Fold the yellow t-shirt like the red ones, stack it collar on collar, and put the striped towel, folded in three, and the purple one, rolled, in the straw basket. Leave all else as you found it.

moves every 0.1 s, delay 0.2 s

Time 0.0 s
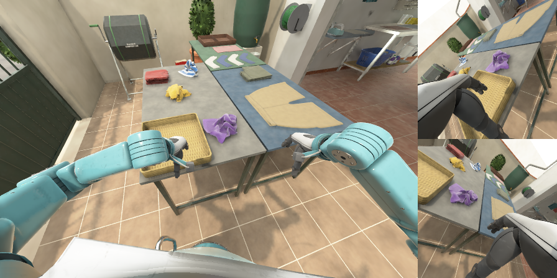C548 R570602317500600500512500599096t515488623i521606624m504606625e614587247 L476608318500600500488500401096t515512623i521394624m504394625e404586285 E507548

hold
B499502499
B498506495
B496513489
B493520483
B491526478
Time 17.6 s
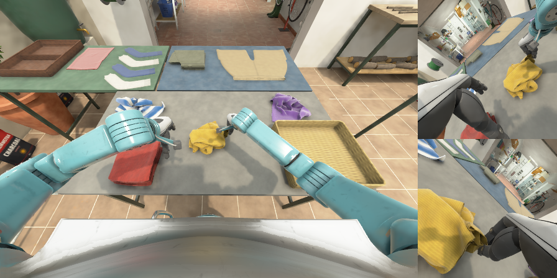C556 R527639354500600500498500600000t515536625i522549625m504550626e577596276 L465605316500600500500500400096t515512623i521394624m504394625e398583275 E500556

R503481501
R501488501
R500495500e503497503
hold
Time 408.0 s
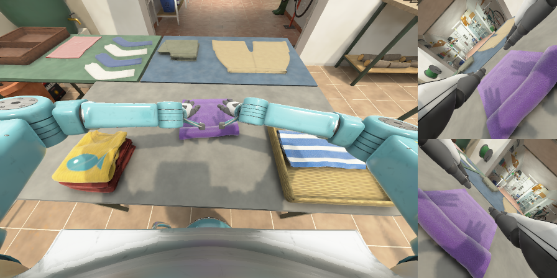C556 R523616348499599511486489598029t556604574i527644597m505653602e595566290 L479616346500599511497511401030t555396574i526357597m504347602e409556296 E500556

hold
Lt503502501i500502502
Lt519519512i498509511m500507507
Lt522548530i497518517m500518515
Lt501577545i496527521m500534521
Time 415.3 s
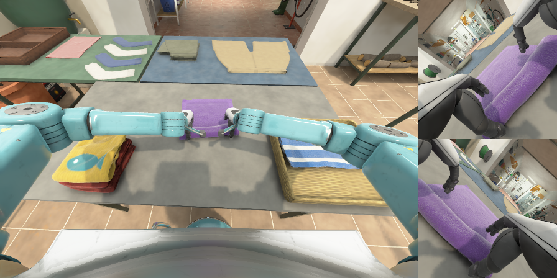C556 R523624347498599513486487598081t515501625i521598626m504596625e595570288 L479625344500599511497511401074t516496624i521410625m505404625e409560295 E500556

R500506500501500501500m500495500 L500507498t500495500i500505500m500505500
R500505499501500501500t500504500m500495500 L500505498t500495500i500505500m500505500
Rm500495500 Lt500495500i500505500m500505500
R500501500501500500500t500503500m500495500 L500501499i500505500m499505500
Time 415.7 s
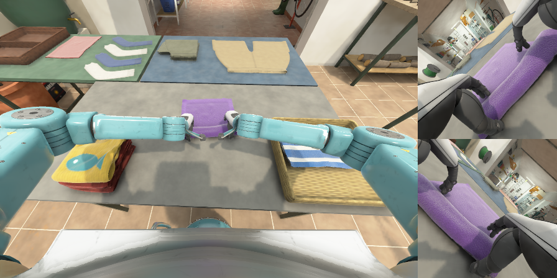C556 R523627347498599515486485598076t515505625i521603625m504590625e594571288 L479628343500599511496511401062t516490624i521416625m505410625e410562294 E500556

R500501500501500500500t500503500m500495500 L500500499501500500500t500496500i500505500m499505500
R500501500501500500500t500503500m500495500 Li500505500m500505500
R500500500501500500500t500503500m500495500 L500500500501500500500t500497500i500505500m500505500
R500500500502500500500t500503500m500495500 L500500500502500500500t500497500i500505500m500505500
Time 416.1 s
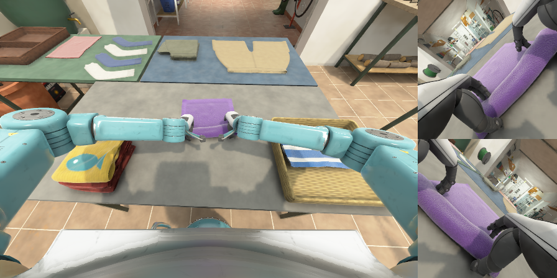C556 R523628347498599516487483598070t515508625i521603625m504584625e595572287 L479629343500599512497512401052t516485624i521421625m504416625e410563294 E500556

Rt500503500m500495500 Lt500497500i500505500m500505500
R500501500501500500500t500503500m500495500 L500500499501500500500t500496500i500505500m500505500
R500501501502500500500t500503500m500495500 L500500500502500500500i500505500m500505500
Rt500503500m500495500 L500501500502500500500t500496500i500505500m500505500
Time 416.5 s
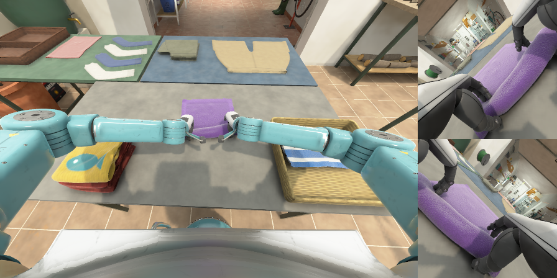C556 R523628347498598518487481597064t515511625i521603625m504578625e595572287 L479628343500599514497514401044t516483624i521427625m504422625e410563293 E500556

R500501501502500501500m500495500 L500501500502500500500t500496500i500505500m500505500
R500502501503500501500t500503500m500495500 L500500500502500500500t500496500i500505500m500505500
R500502500503500500500t500503500m500495500 L500500499502500500500t500496500i500506500m500505500e500498500
R501502499503500500500m500495500 L500501499503500500500t500495500i500506500m500506500
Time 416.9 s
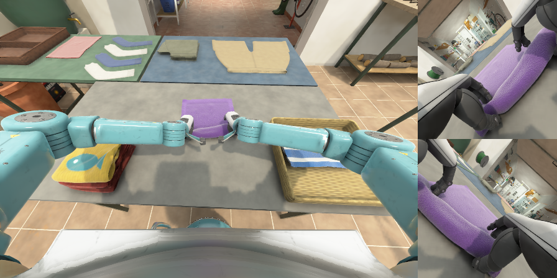C556 R523628348497598521487479597060t515512625i521603625m504572625e595573286 L479629343500599517497517401035t516479624i521432626m504427626e409564293 E500556

R501502498504500500500t500503500m500495500 L500500498504500500500i500506500m500506500
R501503497504500501500t500503500m500495500 L500501496503500500500t500495500i500507500m500506500
R501503496504500501500t500503500m500495500 L500501496504500499500t500495500i500507500m500506500
R501503496505500500500t500503500m500495500 L500501496504500499500t500495500i500508499m500506500
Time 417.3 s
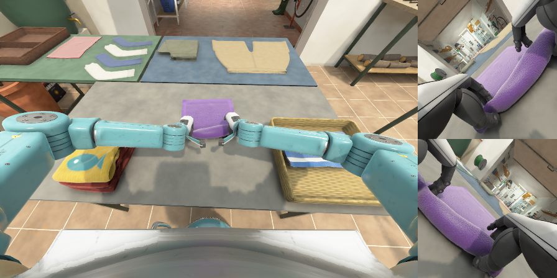C556 R523628347496597525486474596055t515515624i521603625m504566625e596574285 L479629342500598521497521402025t515476625i521437626m504433626e409565293 E500556

R501504496506500500500t500503500m500495500 L500501496505500500500t500494500i500509499m500506500
R501504497506500501500t500503500m500495500 L500501496505500500500t500494500i500509499m500507499
R501504498t501503500m500495500 L500501498503500500500t500493500i500509499m500507499
Rm500494500 Lt500497499i499504498m500507499
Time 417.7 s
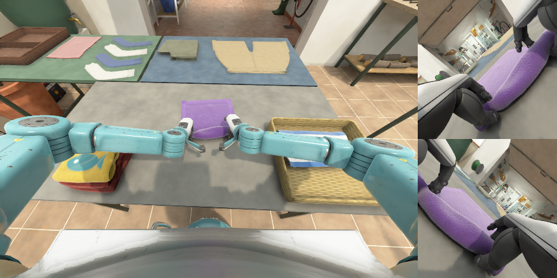C556 R523628346495594533487467593047t515519624i521603625m504560626e597577283 L479629341501596529497529404015t516471625i522443627m504440626e409567292 E500556

Rt501502500m500494499 L500502500i499503498m500507499
R500504501t501502500m500493499 Lm500508499
Rm500493499 Li500501499m500508499
Rt500503500m500493499 Li500500499m501508499
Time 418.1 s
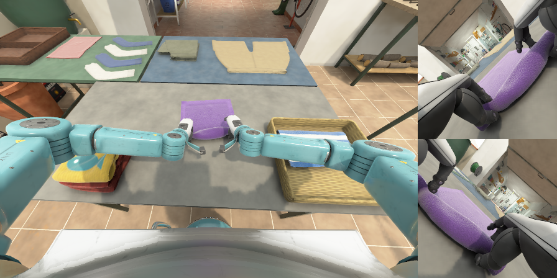C556 R523628346495594534487466593044t515521624i521603625m504556626e597577282 L479628341501595530497530405013t515473625i521446627m504444627e409567291 E500556

Rm500498499 Lt500492499i500507498m501504498
Lt500487498i499510497m501504497
Rt500499500m500496498 Lt501483496i499512496m500505496
Rt500503500i500497501m501494498 Lm500506497
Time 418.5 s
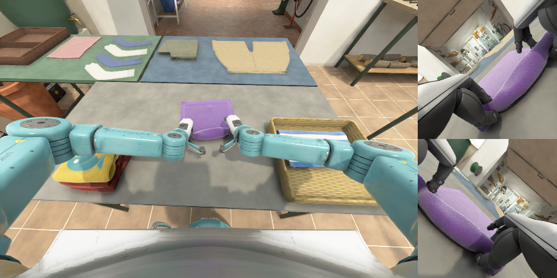C556 R523628346495594534487466593042t515521624i521603625m504554627e597577282 L479628341501595530497530405011t515474625i521448626m504447627e409567291 E500556

Rt500507499i500495502m501492497
Rt501509499i500494502
Rm500495498 Li499511496
Rt500507499i500496501m500495498
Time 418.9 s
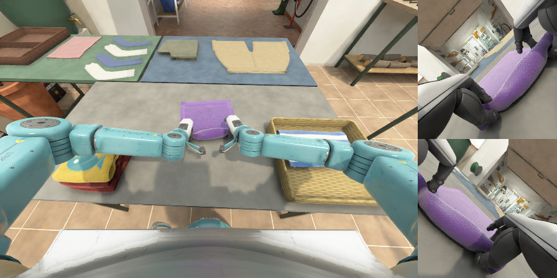C556 R523628346495594534487466593035t516524624i521599626m504550625e597577282 L479628341501595530497530405010t516472625i521449626m503447626e409567291 E500556

hold
Rt499506499m500495498 Lt500484496i498511496m501506497
hold
R501501501t500509498i500498500m500494498 L500501500t501481495i498513495m501507497
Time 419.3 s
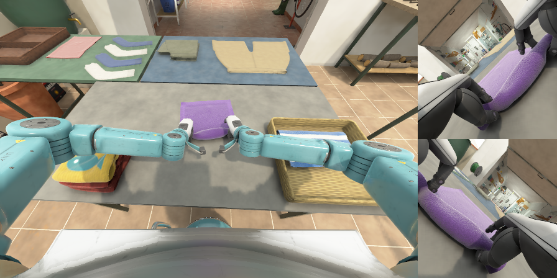C556 R523628346495594534487466593029t517527624i521594628m504549625e597577282 L479628341501595530497530405010t516472625i522449626m504447626e409567291 E500556

R501498501498501499500t500513496i500494500m501492496 L499499501499500500500t501476493i498516493m501509496
R501495502495501499500t500514496 L499496502497500501500
R500494502492500499500i500498499m501492496 L499494503495500501500
R500494503491500499500i500502499 L500494503493500500500
R501494503491500499500i500503499 L499494503493500500500
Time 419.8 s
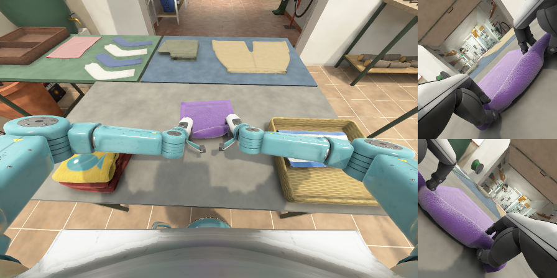C556 R523627346496595530487470595020t517531623i520584629m504548626e597576283 L479627341500596527496527404007t515471625i517449625m505449626e408566292 E500556

R501495502492500499500i500504498e498488509 L500494503494500500500
R500497501495500499500t500511497i500504498
L500499501
Rt500512496i500500499
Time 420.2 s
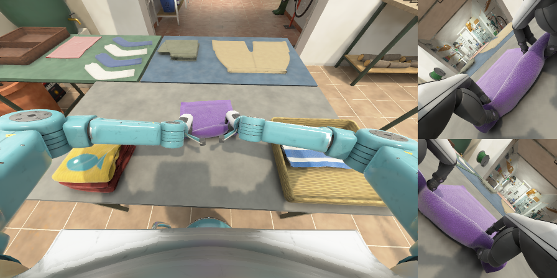C556 R523625346497598518486482597020t517531623i520584629m503548626e596572286 L479625342501598518497518402007t515472625i517450625m505449626e408563293 E500556

Rt500513496
L499500500499500500500
R501499501499500500500i500498499 L499500501498500500500
R500499501497500500500 L500499502498500500500
R500498503495500499500i500499500 L500498502495500501500e502492504
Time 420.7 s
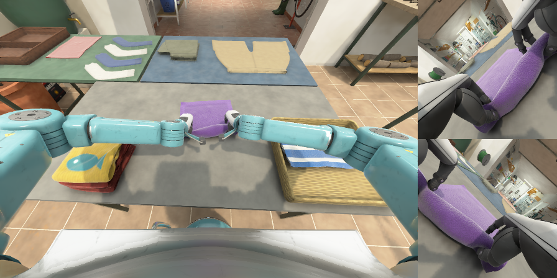C556 R523625346498598517486483597019t517532623i520585627m503548626e596571287 L479625341501598518496518402007t515472625i517450625m505449626e408563293 E500556

R500498504493500499500t500514496i500499500 L500497504492500501500
R500497505490501499500 L499497506490500500500t502476492
R500496506488501498500i500498500 L499497506488500500500
R500496507487500498500t500514496 L499496507487500501500
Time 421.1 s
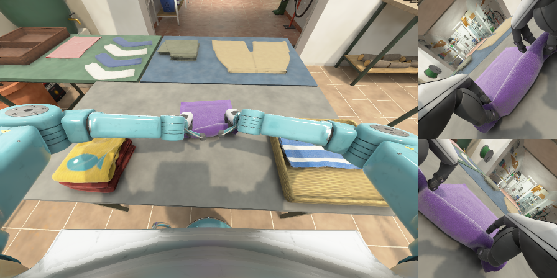C556 R523624347498599511486489598018t517533623i520583627m503549626e595569289 L479624342500599511496511401007t515472625i517450625m505449626e409560294 E500556

R500496508487500498500 L500496508487500501500
R501497508486500498500 L500497508487500501500i502515494
R500498508487500498500 L499498509486500501500
R500499509487500498500 L499499509486500500500
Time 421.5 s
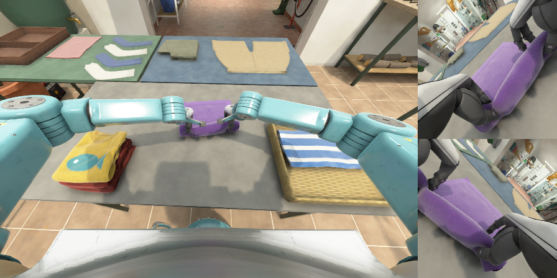C556 R523623349501600492486508599016t517534623i520582627m503549626e590565293 L479623345499600493496493400007t515472625i517450625m505450625e411557297 E500556

R499499509487500498500 L499499510487500500500t500475492m500507496
R499499509487500498500 L500499510487500500500i494511495
R500500509487500498500i500499500 L500500509487500501500e519495507
R500502509487501498500 L499502509487500501500i494511495
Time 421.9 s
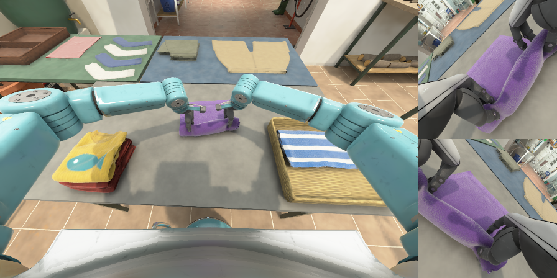C556 R523622352504596473486527595016t517534623i520581627m503549626e583562297 L479622348499596473497473404007t517473626i526453625m505450626e417555299 E500556

R500502509487501498500 L499502509487500501500
R500503508487500498500t500514495 L499503508487500500500
R500503508488500498500t500517495i501497499 L499504508488500500500
R500503508490500498500 L499504507489500501500
